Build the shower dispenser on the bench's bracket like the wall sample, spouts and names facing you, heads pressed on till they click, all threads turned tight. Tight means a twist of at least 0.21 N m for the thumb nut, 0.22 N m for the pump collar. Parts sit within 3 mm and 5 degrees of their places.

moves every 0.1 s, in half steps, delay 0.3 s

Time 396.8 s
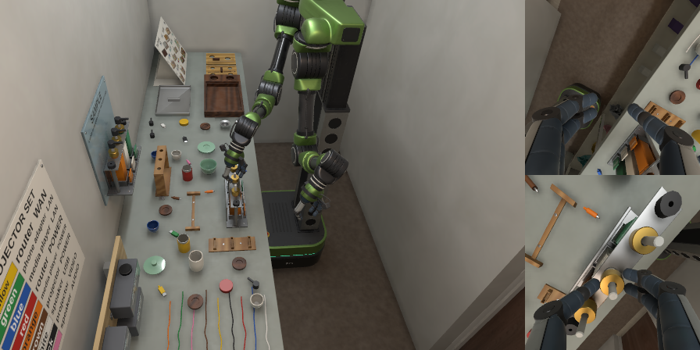C544 R487783533503600504559495581029t500475645i512521647m488522647e522738628 L557771476500600500414500448042t500530646i512471646m488471647e560764554

R503500504500644500500t500519492i500486495m500484494
R501498503501652503500t500520492i500485495m500483494
R501498503500646504500t500515494i500488496m500487496
R501496503500608504500t500505499i500496499m500496499
R500496504500554504500t500499500i500501500m500501500
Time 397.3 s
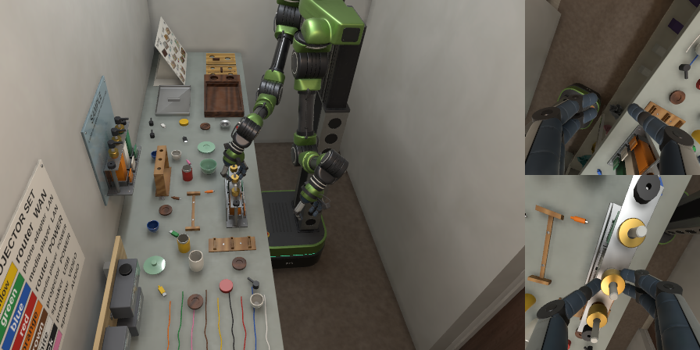C544 R487784534506600502594494534024t500478644i512519646m488520646e523731621 L557771475500600500414500448042t500530646i512471646m488471647e560764554

R501496503501480503500t500497500i500502500m500502500
R501496503502420501500t500497500i500504500m500503500
R501496503500378500500t500496500i500504500m500504500
R500496504500358500500
R498496504499350502500
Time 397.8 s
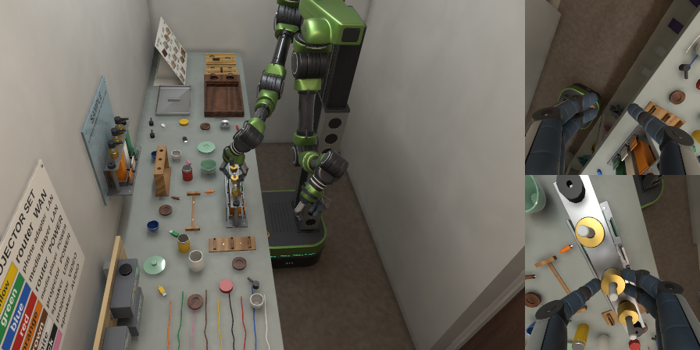C544 R487784533505600499599495489029t500475645i512521646m488521646e523725617 L557771475500600500414500448042t500530646i512471646m488471647e560764554

R499498502496354503500t500503501i500496500m500496500
R499498502496394503500m500495500
R499498502496446503500t500504500i500496500m500495500
R501498503497520501500t500505500i500497500m500496500
R503500504498582499500t500501500i500500501m500499500
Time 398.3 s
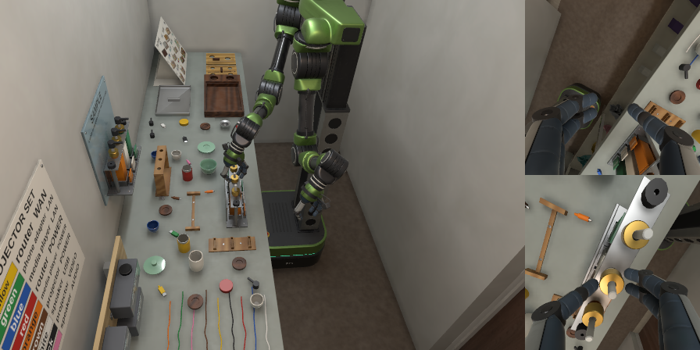C544 R487783534504600505567494574032t500474645i512522646m488523647e522737627 L557771476500600500414500448042t500530646i512471646m488471647e560764554

R503500504500624500500t500512496i500491497m500491497
R501500503499644502500t500523490i500483493m500482493
R501498503501650503500t500526488i500480492m500480492
R501496503500646504500t500518493i500486495m500486495
R500494504500608504500t500505499i500495499m500495499
